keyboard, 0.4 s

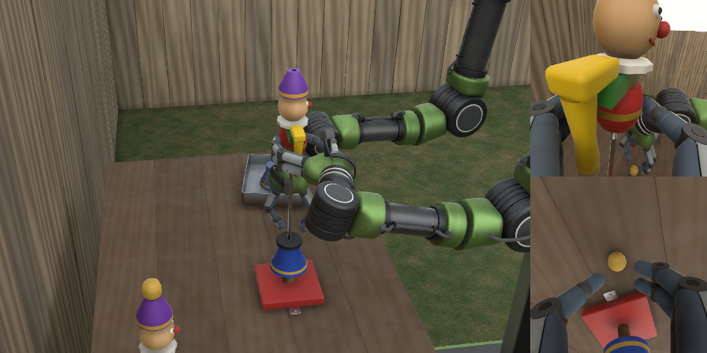R 64 925 1312, 8 100 -4, 99 -8 -8, 34, tips 0 -26 145, 12 26 146, -12 25 146. L 56 633 1160, -51 0 86, 86 0 51, 48, tips 0 32 145, 12 -32 146, -12 -32 147. Base. Camera 991, 0 52 85, 100 0 0

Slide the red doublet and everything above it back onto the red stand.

R> f1 thumb 0 -6 2 index 0 3 2 middle 0 4 1 L> x15
